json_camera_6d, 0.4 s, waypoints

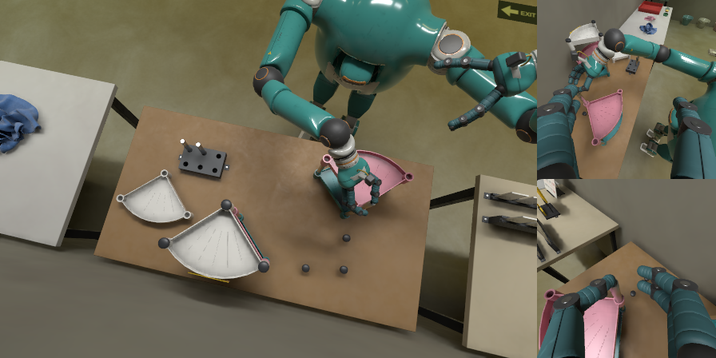R 270 69 835, 48 76 44, -79 59 -16, 29, tips 0 -24 145, 12 23 147, -12 23 147. L 403 -191 685, -81 21 55, -10 -97 22, 126, tips 0 75 145, 12 -74 147, -12 -74 147. Base. Camera 1208, -1 -22 -98
{"right": {"position": [0.270, 0.069, 0.835], "rotation": [0.381, 0.277, -0.882, -0.792, 0.590, -0.157], "gripper": 0.029, "thumb": [0.000, -0.024, 0.145], "index": [0.012, 0.023, 0.147], "middle": [-0.012, 0.023, 0.147]}, "left": {"position": [0.403, -0.191, 0.685], "rotation": [-0.583, -0.120, -0.804, -0.101, -0.971, 0.218], "gripper": 0.126, "thumb": [0.000, 0.075, 0.145], "index": [0.012, -0.074, 0.147], "middle": [-0.012, -0.074, 0.147]}, "base": [0.000, 0.000, 0.000]}

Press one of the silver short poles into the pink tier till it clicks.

{"right": {"position": [0.265, 0.077, 0.862], "rotation": [0.390, 0.315, -0.865, -0.796, 0.588, -0.145], "gripper": 0.030, "thumb": [0.000, -0.024, 0.145], "index": [0.012, 0.023, 0.147], "middle": [-0.012, 0.023, 0.147]}, "left": {"position": [0.404, -0.191, 0.685], "rotation": [-0.582, -0.120, -0.804, -0.101, -0.971, 0.218], "gripper": 0.126, "thumb": [0.000, 0.075, 0.145], "index": [0.012, -0.074, 0.147], "middle": [-0.012, -0.074, 0.147]}, "base": [0.000, 0.000, 0.000]}
